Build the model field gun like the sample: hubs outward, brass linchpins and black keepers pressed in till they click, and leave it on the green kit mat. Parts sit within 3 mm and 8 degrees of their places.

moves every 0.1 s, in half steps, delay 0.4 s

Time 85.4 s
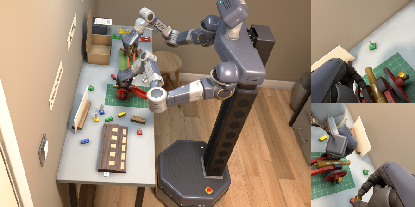C543 R491781645499600498431498428001t516535624i516557626m506545563r490543556l478541551e554782698 L485806605500600499600500504014t516473624i515432625m507455563r490457555l478458551e526756529

L502462499m499500506r500501507l501501506
L502476499r500501505
Lm500499503r500501505l501501504
Lr500500502l500500502
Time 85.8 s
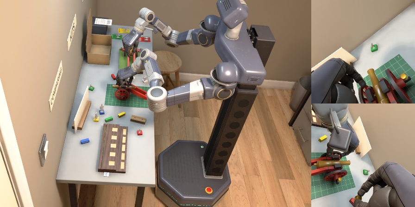C543 R491781645499600498431498428001t516535624i516557626m506545563r490543556l478541551e554782698 L485802605500600499600500504019t515477624i515429625m507457567r490458558l478460552e526754529

Lr500500501l500500501
R503500495501502502500 L503500495500502500500
R501502483501506502500 L503496484501512502500
R498506467500512500500 L504490472499524504500
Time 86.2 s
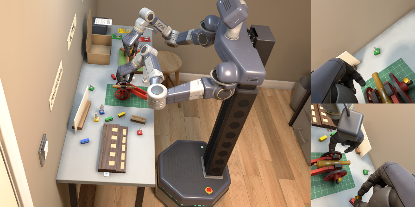C543 R491781645499600498431498428001t516535624i516557626m506545563r490543556l478541551e554782698 L485797605500600499600500504021t515479624i515428625m506457573r490460565l479461559e525751529

R495510445500522500500 L502486460500536508500
R494512426501530502500t499510497i501490496 L501484449503544510500e535502412
R492512414501536502500 L502484445504548507500e544500407
R490512407499540503500 L504484444504550507500e552502411
